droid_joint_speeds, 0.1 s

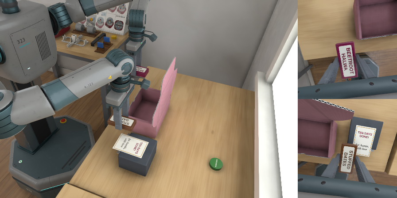R joints 96 27 -85 91 96 -98 59, 641 -120 929, 0 0 -100, 9 -100 0, 49. L joints 112 44 -104 116 105 -85 75, 529 211 929, 0 0 -100, 10 -100 0, 55. Torso joints 579. Base. Camera 953 -620 1564, -29 69 -66, 91 42 5

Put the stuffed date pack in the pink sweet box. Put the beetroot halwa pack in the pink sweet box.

[-0.01, -0.01, 0.00, -0.04, -0.01, 0.01, -0.04, 0.64, -0.02, -0.02, -0.01, -0.04, 0.00, 0.00, -0.02, 0.61, 0.000, -0.116, 0.080, -0.01]
